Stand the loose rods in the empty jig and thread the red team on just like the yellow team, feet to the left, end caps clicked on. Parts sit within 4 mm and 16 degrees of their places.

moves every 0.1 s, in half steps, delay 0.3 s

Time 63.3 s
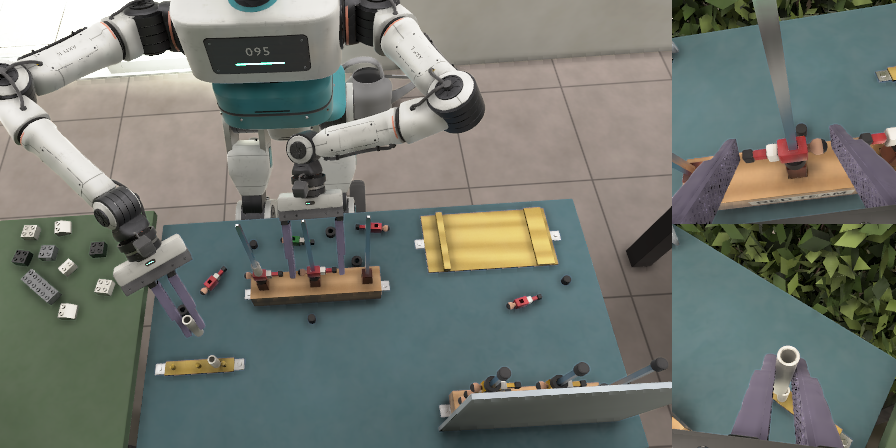C562 R420737324538570440416500446016e342670414 L475756357505571430400501494092e541676403

R554418536 L503492526
R556424538 L511488549
R561428544 L544496550e541492522
R565432545 L578508536500496500503e571496539
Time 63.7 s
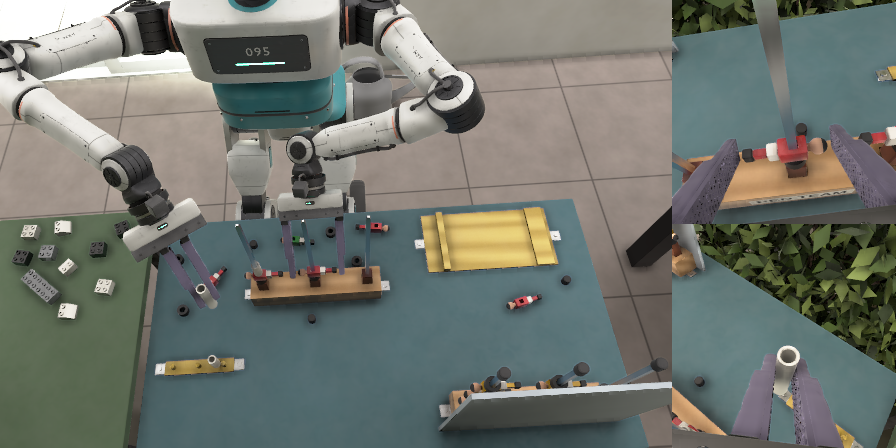C562 R430720330538570440416500446016e346660415 L475756357505571430400501494092e541676403

R572440549 L599514520500494502500e589504557
R574448550 L604518509500494500500e594510568
R576454554 L605520505500494500500e593528583
R578460554 L603520503500494500500e595548598
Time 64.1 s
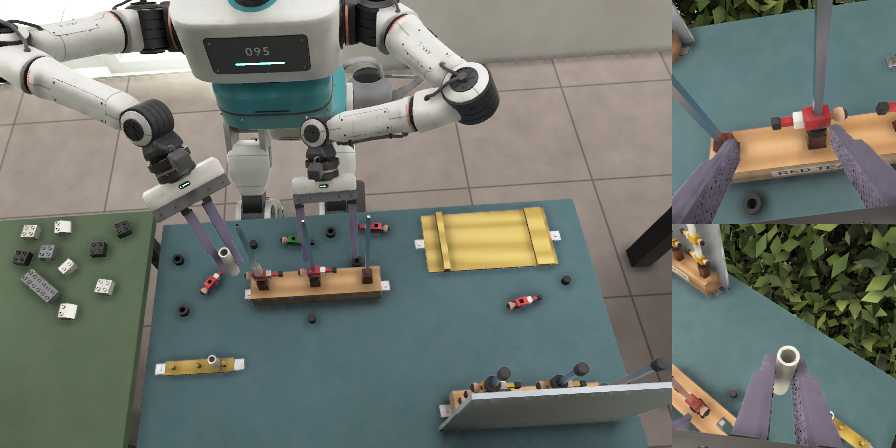C562 R445701340538570440416500446016e353650416 L485755367505571430400501493092e549676408

R574464548 L599518503500494500500e586560609
R565472539 L593514504500494498500e568546605
R551488523 L577510504500494498500
R535502506 L555508504
